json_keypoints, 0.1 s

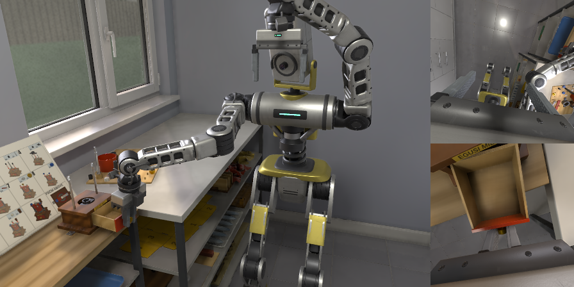R 525 -427 35, -2 -14 -99, -100 10 1, 17. L 404 13 485, 0 0 -100, 0 -100 0, 110. Base. Camera 1306 192 624, -88 -35 -33, -36 93 -3
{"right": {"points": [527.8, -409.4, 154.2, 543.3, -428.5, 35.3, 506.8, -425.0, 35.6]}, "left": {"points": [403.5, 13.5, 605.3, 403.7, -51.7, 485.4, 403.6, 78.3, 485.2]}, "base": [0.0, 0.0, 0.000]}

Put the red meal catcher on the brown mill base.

{"right": {"points": [528.5, -413.7, 155.1, 536.5, -432.7, 36.4, 516.6, -430.9, 36.5]}, "left": {"points": [403.4, 13.5, 605.3, 403.5, -51.6, 485.4, 403.5, 78.4, 485.2]}, "base": [-0.1, 0.0, 0.000]}
